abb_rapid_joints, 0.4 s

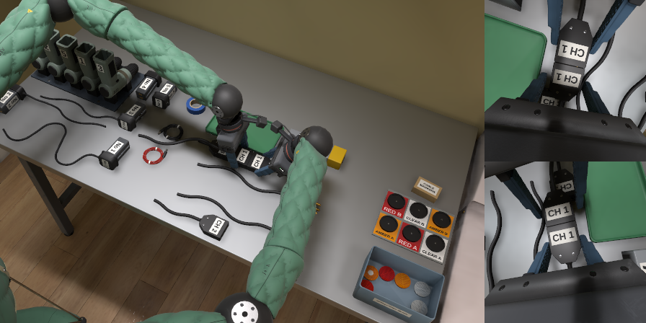R joints 88 15 -91 62 -54 85 -88, 895 93 32, -42 45 -79, 73 68 0, 55. L joints 112 38 -119 99 102 -60 9, 844 148 40, 15 -15 -98, -73 -68 -1, 69. Torso joints 478. Camera 466 -574 1131, 28 52 -81, 90 -43 4
T_ROB_R: MoveAbsJ [87.8,14.6,-90.6,61.6,-53.8,85.3,-88.2], vmax, fine, tool0;
T_ROB_R: g_MoveTo 54.5;
T_ROB_L: MoveAbsJ [111.6,37.7,-119.4,99.0,102.0,-59.8,8.5], vmax, fine, tool0;
T_ROB_L: g_MoveTo 69.0;
Set_torso [478.4];

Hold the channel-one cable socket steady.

T_ROB_R: MoveAbsJ [87.5,14.5,-90.6,61.2,-53.7,85.4,-88.6], vmax, fine, tool0;
T_ROB_R: g_MoveTo 44.5;
T_ROB_L: MoveAbsJ [112.3,38.3,-118.8,99.4,102.5,-60.8,8.2], vmax, fine, tool0;
